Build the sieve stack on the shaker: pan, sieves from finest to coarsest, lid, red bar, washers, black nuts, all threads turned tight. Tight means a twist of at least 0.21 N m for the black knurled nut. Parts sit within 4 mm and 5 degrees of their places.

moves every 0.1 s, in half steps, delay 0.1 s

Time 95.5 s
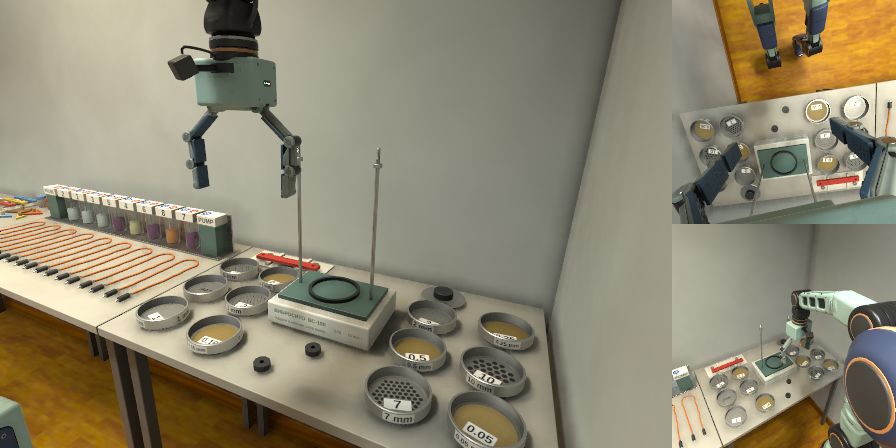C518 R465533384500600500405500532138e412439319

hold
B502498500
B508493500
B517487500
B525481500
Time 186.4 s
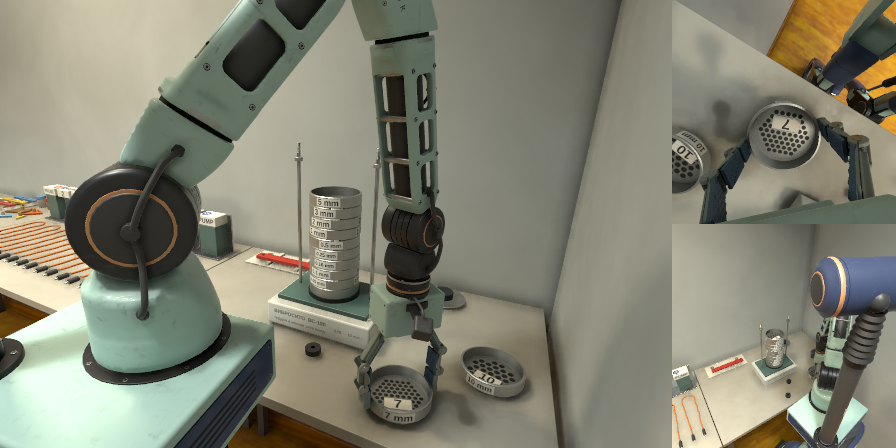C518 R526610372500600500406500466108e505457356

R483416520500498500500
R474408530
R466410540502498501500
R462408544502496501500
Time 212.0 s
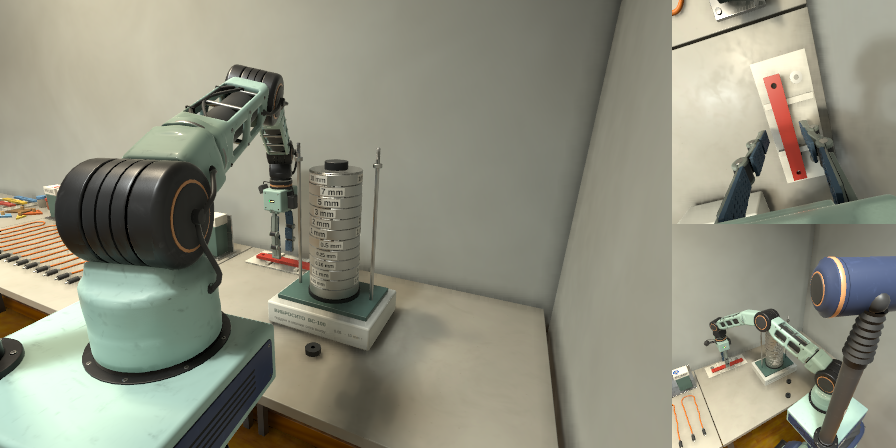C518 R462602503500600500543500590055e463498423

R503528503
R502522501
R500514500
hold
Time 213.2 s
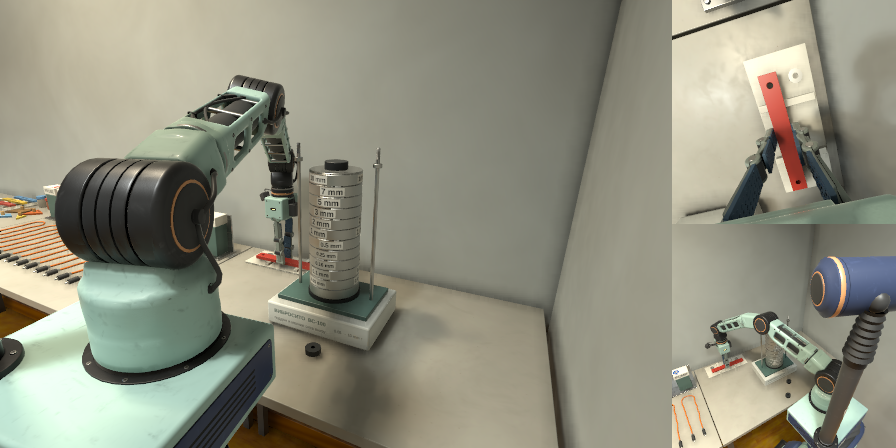C518 R463608504500600500543500590027e463502425

hold
R500480500
R500458497500496500500
R500434484500484500500
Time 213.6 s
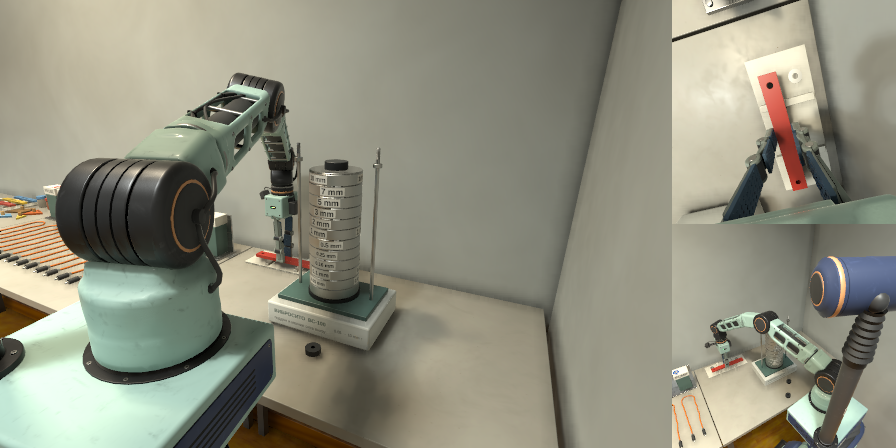C518 R463605504500600500543500591027e463501424

R498424469500470500500
R499418449500454500500
R499422433499440502500e528408445
R497424426499434502500e532414438
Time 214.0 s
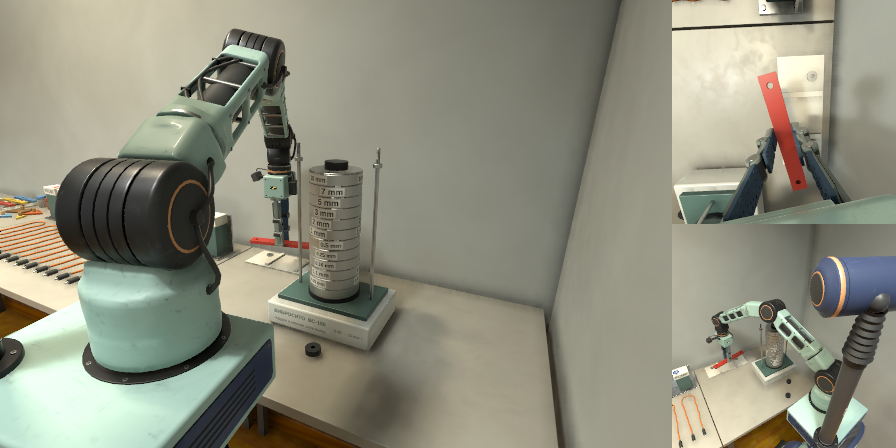C518 R462589495500600501516499599027e465485417

R497426424497432500500
R497426424497432500500
R497426426497434500500
R498424425497434500500
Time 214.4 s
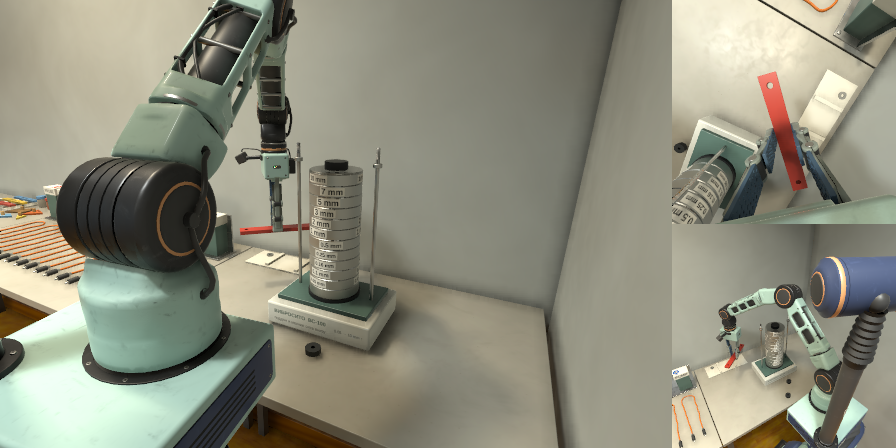C518 R462573479500600501465499594027e471467402

R498426425499434502500
R500426423499434502500
R501426422497434500500
R503424423497432500500
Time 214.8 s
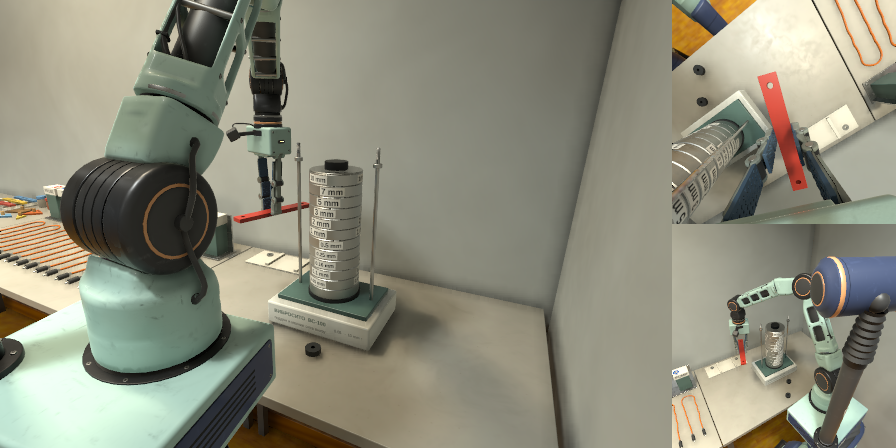C518 R461557462500600501424499565027e472453384

R505424423499432502500
R510426424499430502500
R514426425497428500500
R526426430500428500500
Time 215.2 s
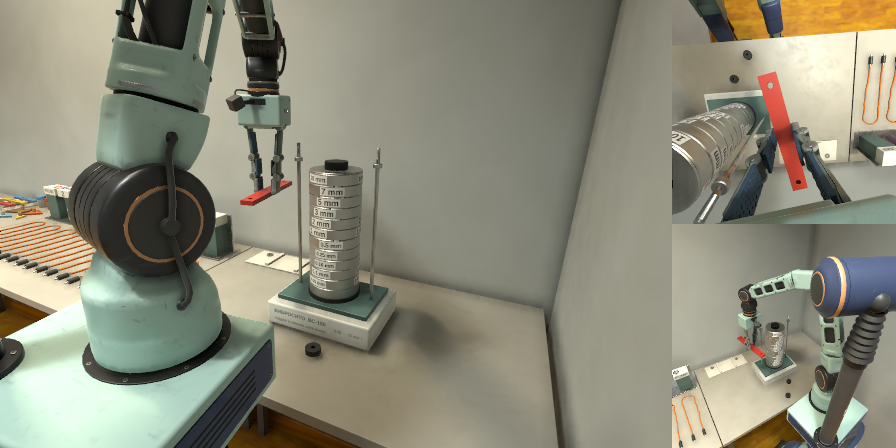C518 R463541445500600501402500517027e467443364

R537428435500426500500
R554430441500424500500
R567434449498422499500
R576438460498422499500
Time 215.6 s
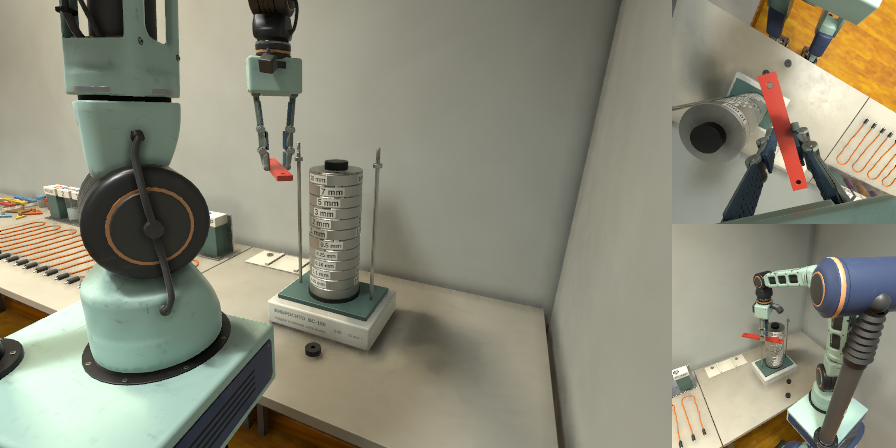C518 R472526430500600501407500462027e454438348

R584442469498424499500
R587452485500430500500
R588462496500438500500
R570476505500454500500
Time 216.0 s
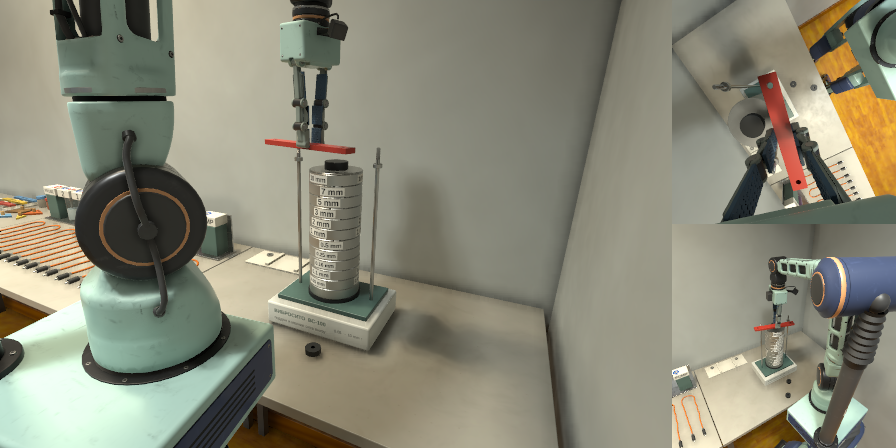C518 R490515425500600500442500419027e453438345

R547486506500470497500
R522494505500486497500
hold
hold
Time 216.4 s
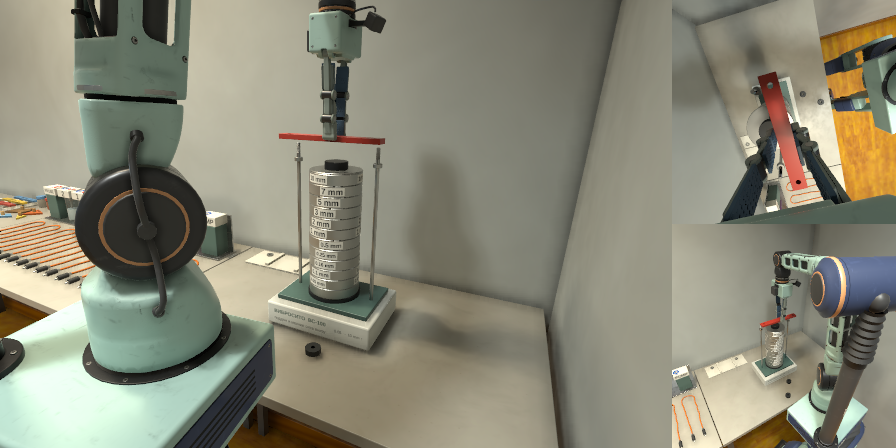C518 R499512426500600500458500409027e460439348

hold
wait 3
R507500514
R512500529
R514502533
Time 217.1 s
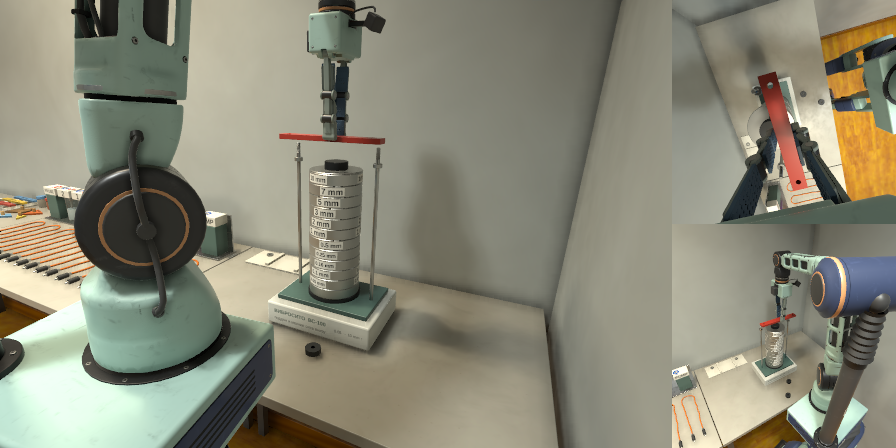C518 R499512427500600500458500409027e461439349

R512504529
R507502519
R504504511
R502512504
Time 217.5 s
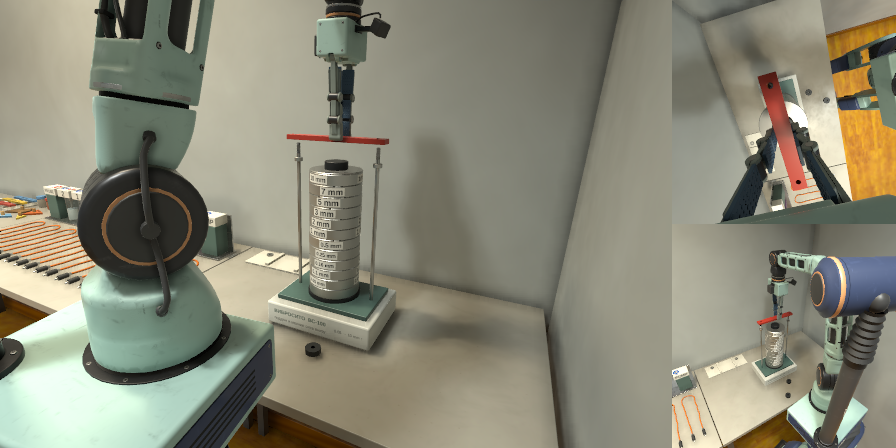C518 R502513433500600499458500409027e467440354

R500520500
R500514500
hold
hold
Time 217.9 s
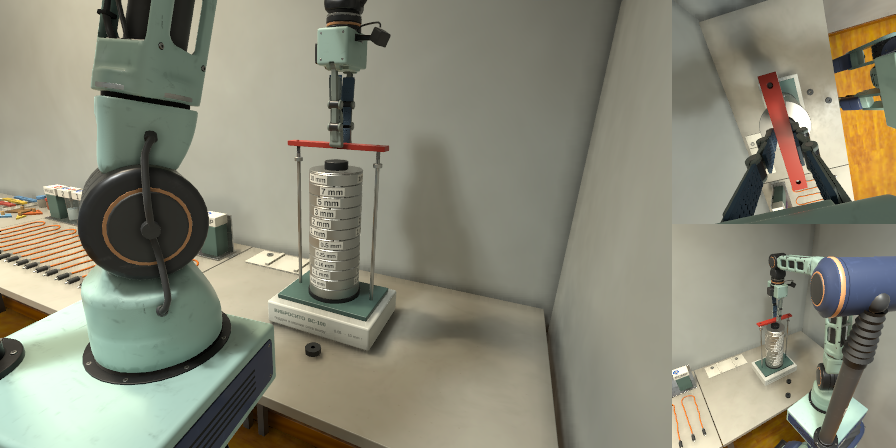C518 R502516434500600500458500409027e467440354

R500512500
R500524500
R500528500
R500524500
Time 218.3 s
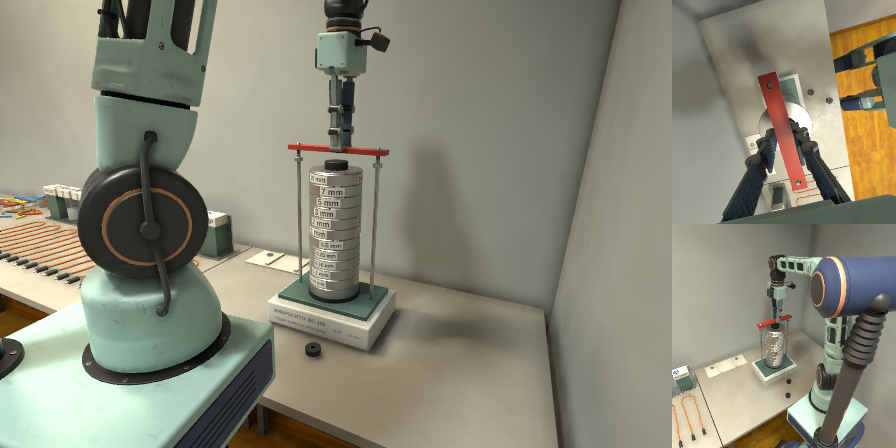C518 R502519434500600500458500409027e468441354

R498514499
hold
hold
R500506503
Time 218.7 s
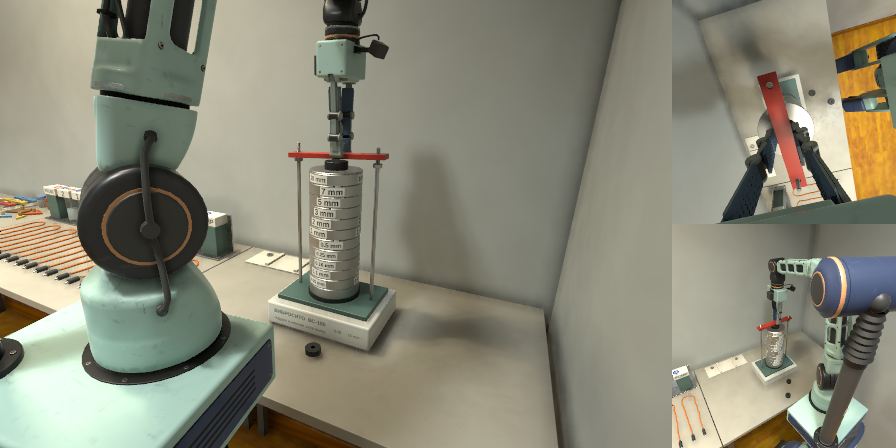C518 R502521434501600500458501409027e468440354

R502504504e514502502
R499502504
R496502502
R494502500
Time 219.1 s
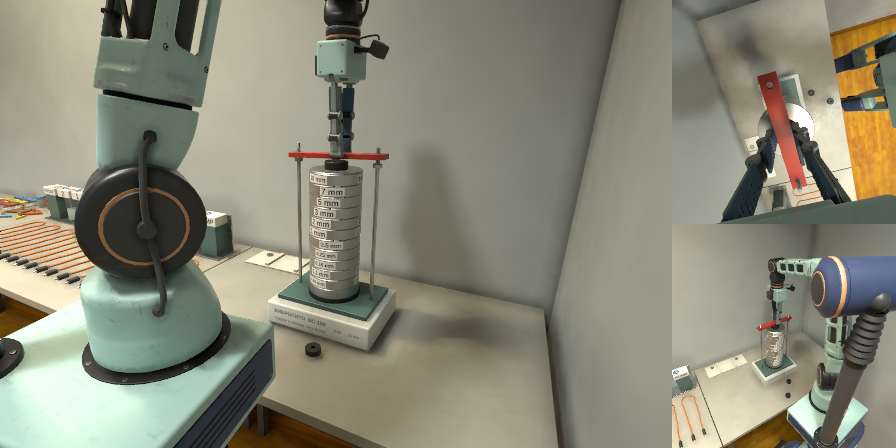C518 R502521434501600499457500409027e469441354

R494502498
R497502495500500503500
R500502494
R501500496
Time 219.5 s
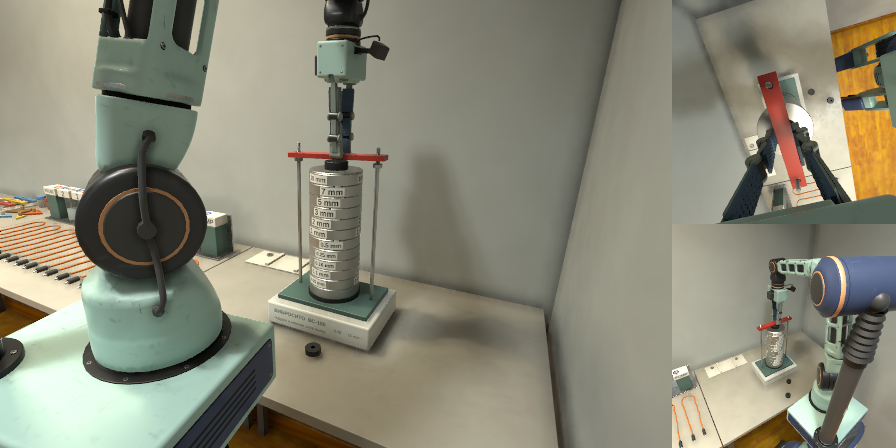C518 R502521434500600500457500410027e468440354

R504500498
R506500500
R505500504
R502500504
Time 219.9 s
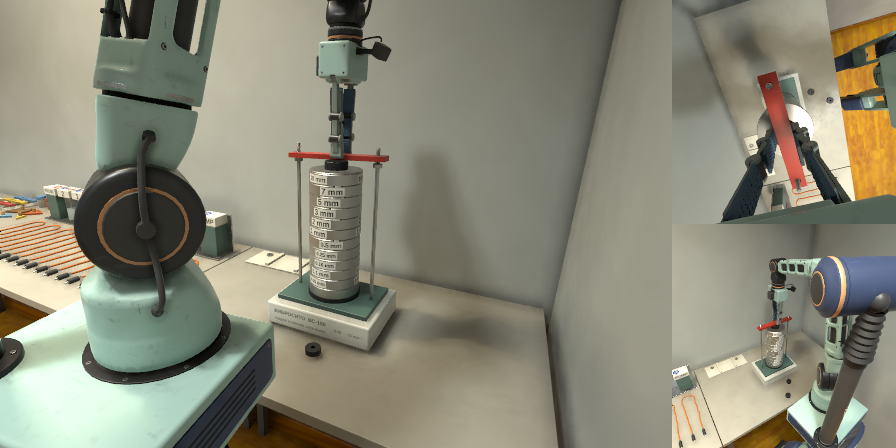C518 R502521434499600500458500409027e469441354

R499500504
R497500503
R497502500
R498504499
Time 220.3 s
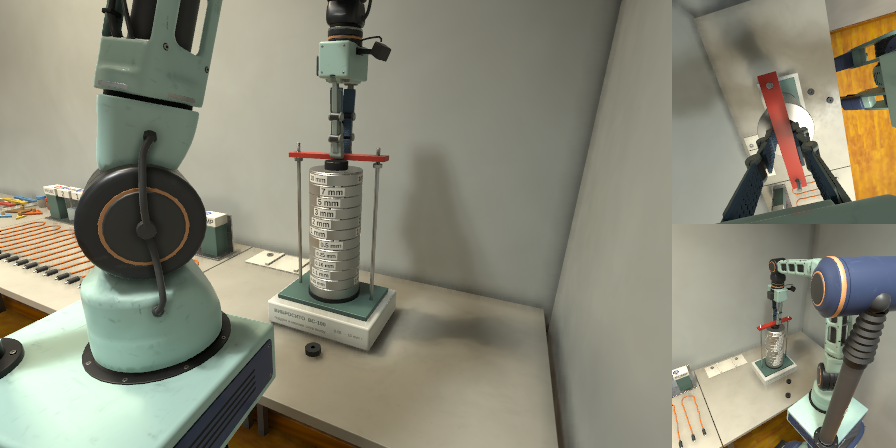C518 R502521434499600500457500409027e469441354

hold
R498504499
hold
hold
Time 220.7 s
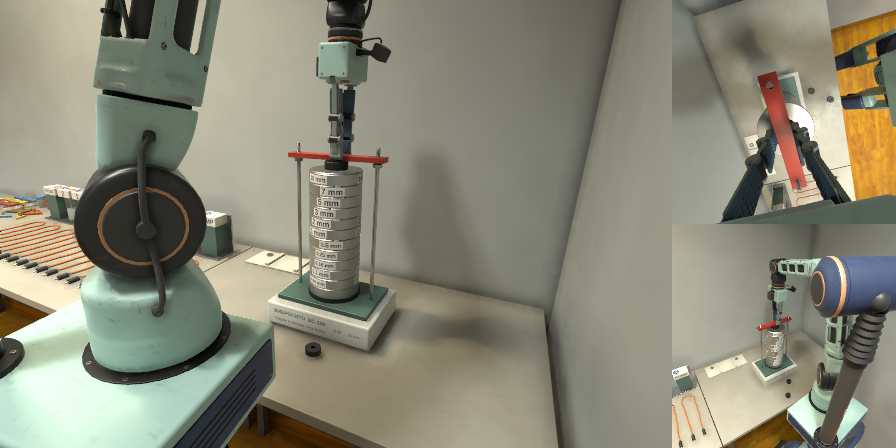C518 R502522434499600501458500409027e469441354

R500502500
R500502500500500497528
hold
hold
hold
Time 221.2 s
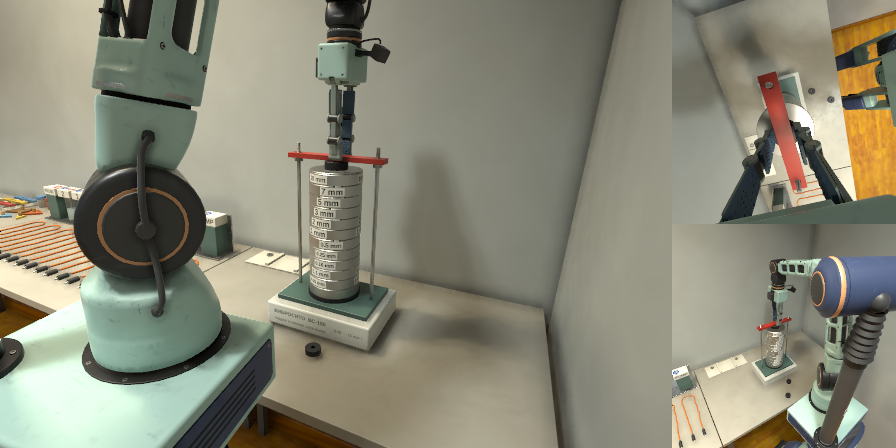C518 R502522434500600501457501409039e469441354

hold
hold
R500496500
R500480500
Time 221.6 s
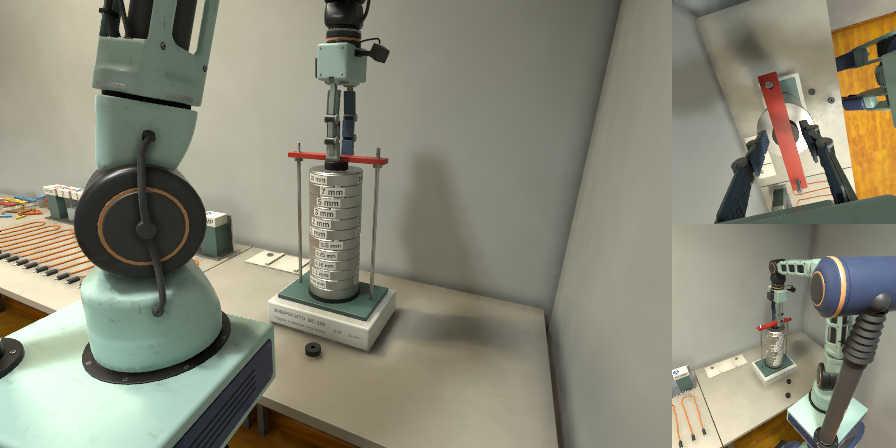C518 R502522434500600500458500409055e469441354

R500464503500502500500
R499464523499514502500
R499476547500530503494
R499498572502550504500
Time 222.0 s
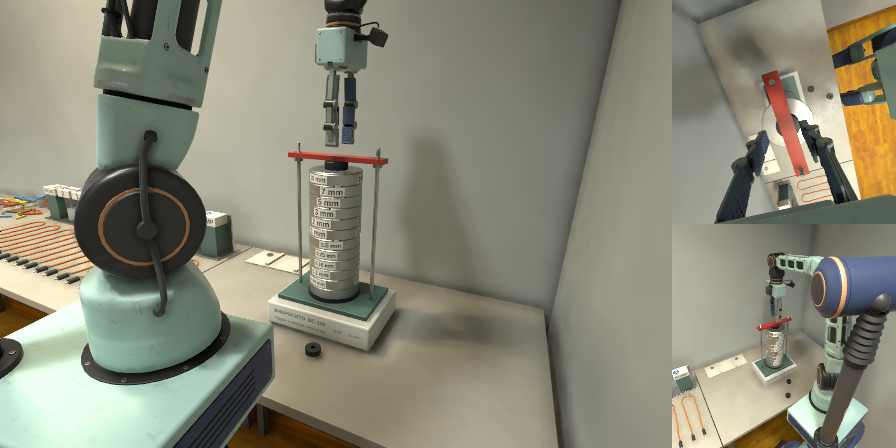C518 R502515437499600500451500413055e470441355

R495516585502564504500
R488544587505572504500
R485568582506576502500
R481582571509576502500
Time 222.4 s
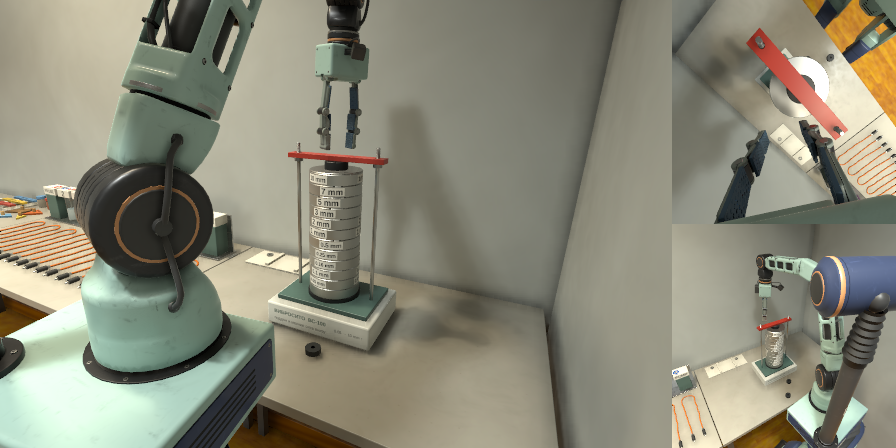C518 R500521455497600503415499447054e478447368

R482588564509574502500
R482592558507574501500
R483594557508574499500
R483594557508572497500
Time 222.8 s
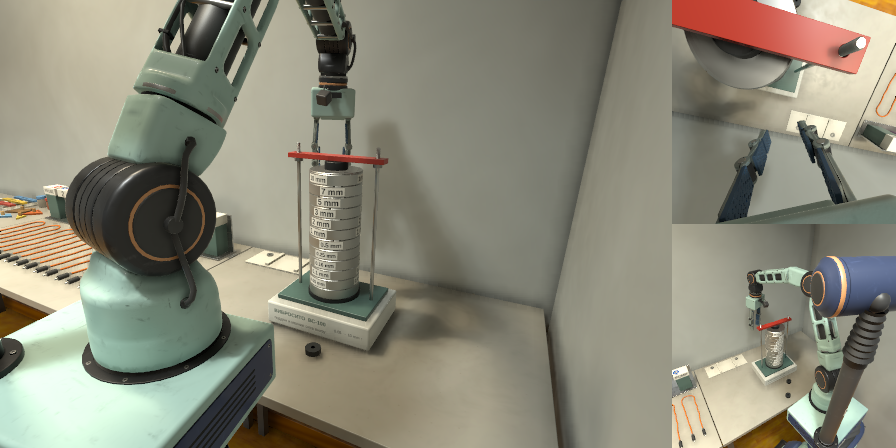C518 R497540469500600509400500501049e479452379

R482592555508574497500
R482594555508574497500e485536558
R483594554508574497500
R483594554507572495500
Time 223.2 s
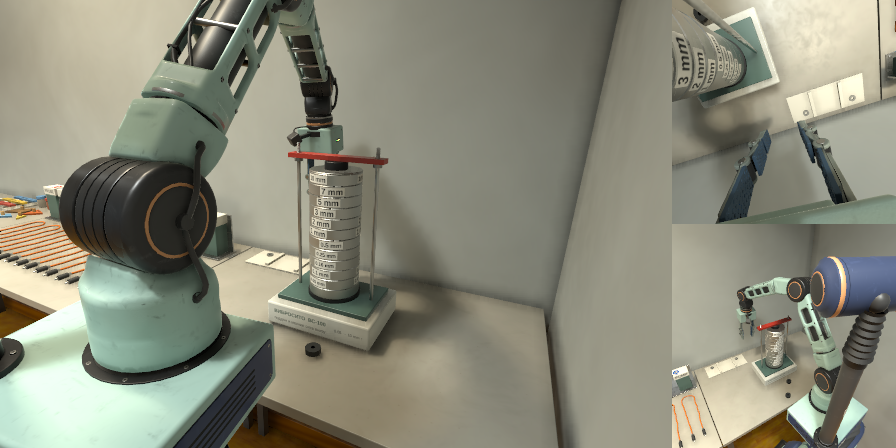C518 R493561482508599512416500554049e476459392

R483594554507572492500
R483596554507572492500
R484594552505572494500
R485594548504566493500
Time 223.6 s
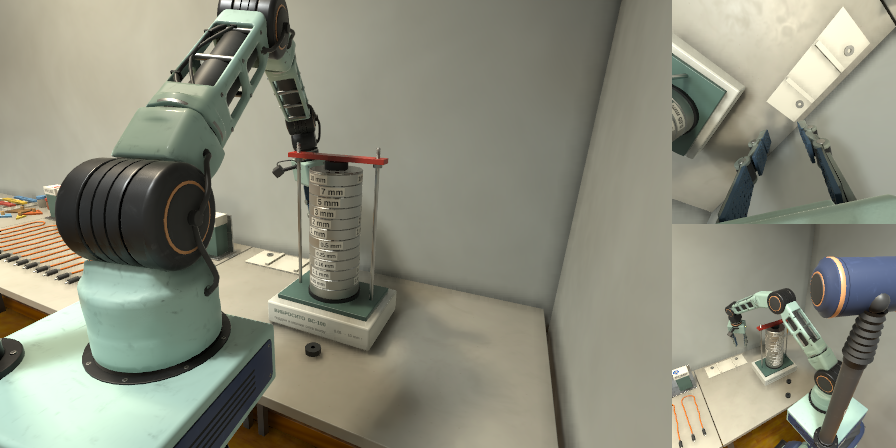C518 R489582494517598508457501590049e468473408

R487590539502556494500
R492576525503536497500
R498560511504518498500
R500536506
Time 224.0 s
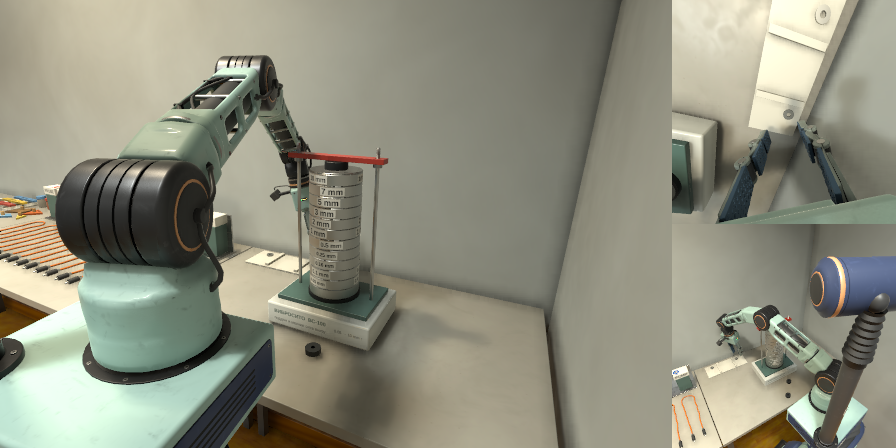C518 R487600501522598501491501600049e461493422

R500516500
hold
hold
hold
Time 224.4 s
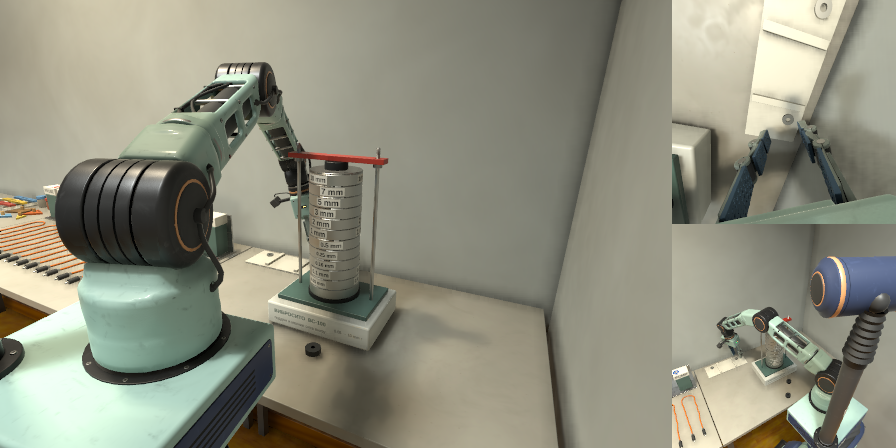C518 R487603501523597502492500600049e460496423

hold
R504516501
R506530500
R504532498
R502520501
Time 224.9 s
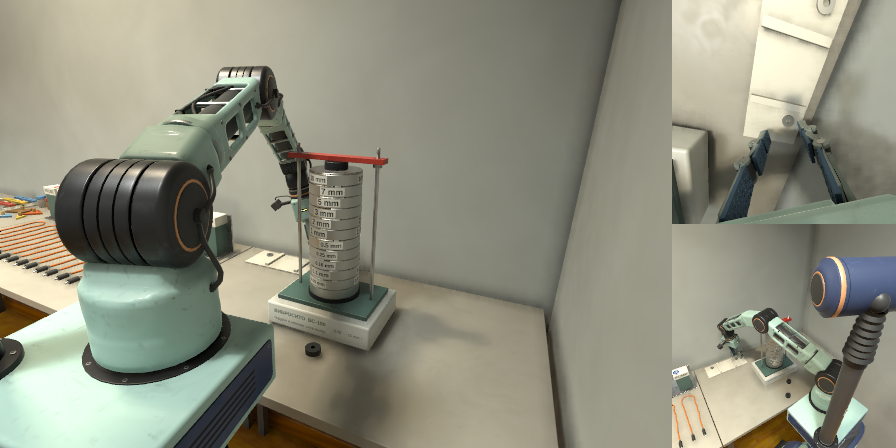C518 R487607501522597502492500600049e461498423

R502514501
R500514500
hold
hold
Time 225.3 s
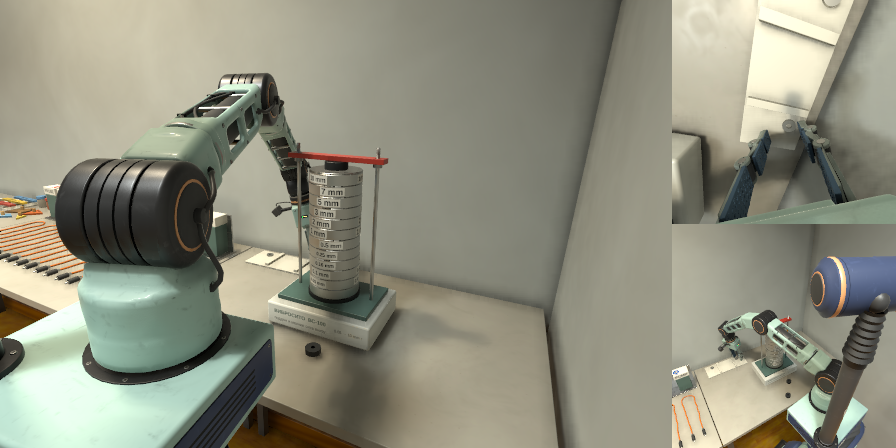C518 R488610502522597502492500600050e461500424

R498502499
R498500499500498500460
hold
R500500500500500500500
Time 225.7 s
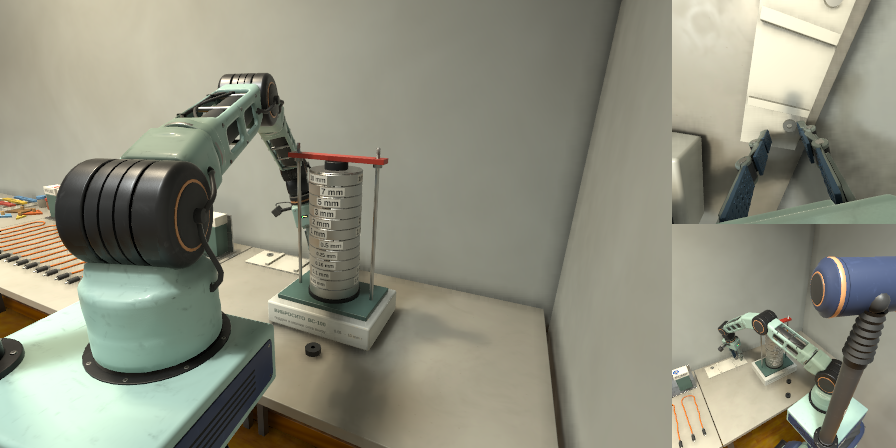C518 R487610501523597502491500600043e461500424

hold
hold
hold
hold
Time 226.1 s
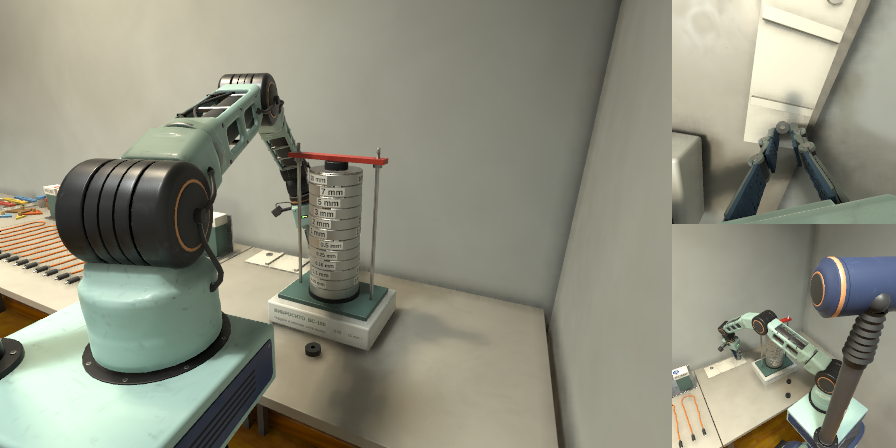C518 R487610501523597502492500600021e461500424

hold
R500478500
R503456497
R511436484
R522428469
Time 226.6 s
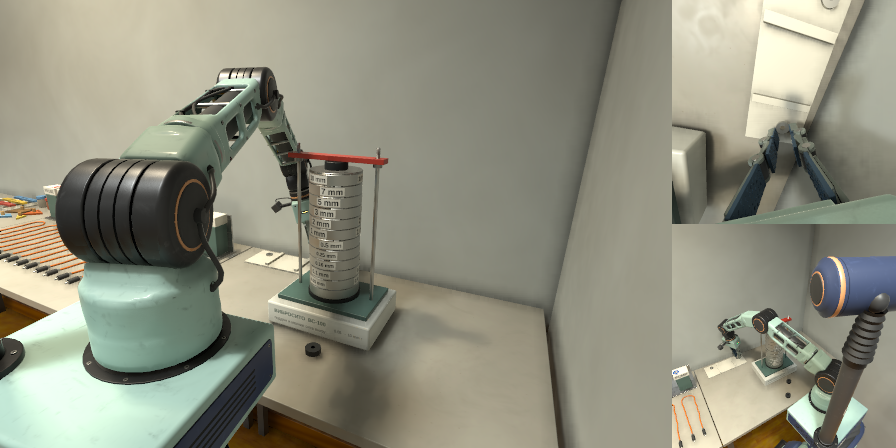C518 R488605501523597502492500600021e461497423

R531422458
R536422449
R537422445e523426449
R540420444
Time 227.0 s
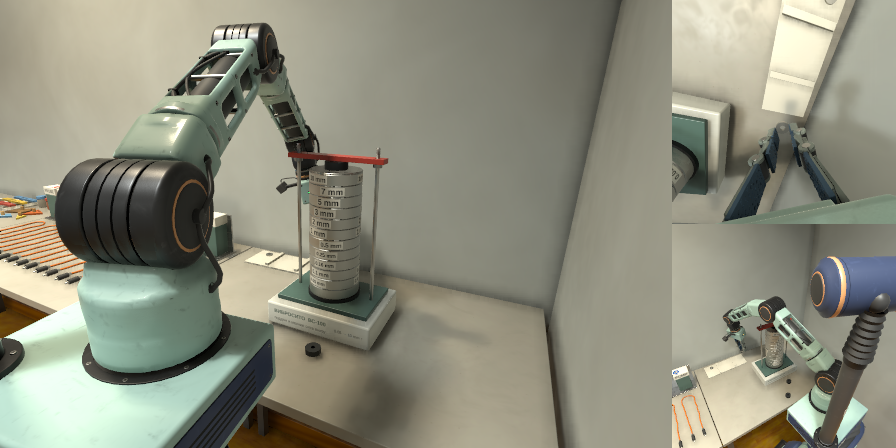C518 R494589492523597503491499600021e463480415

R540420444
R537422445
R538422446
R538422446
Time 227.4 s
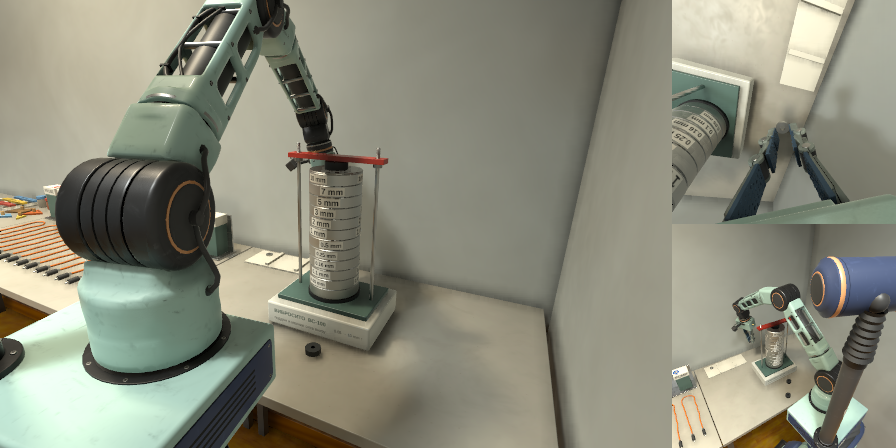C518 R502571480523597503491499600021e467465402

R540424444
R538424443
R538424443
R538422443499500502500
